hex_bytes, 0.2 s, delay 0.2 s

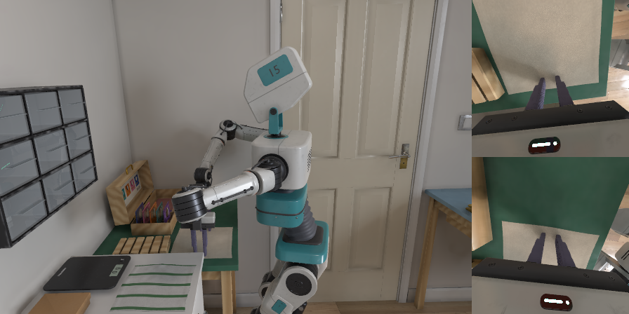R -161 687 1274, 0 100 0, 100 0 -1, 27. L -163 687 1075, 0 100 0, 100 0 -1, 27. Base. Camera 700, -1 27 96, 100 3 0

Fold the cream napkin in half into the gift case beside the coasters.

800800800803806803DE8800800800800800800DE6800800800
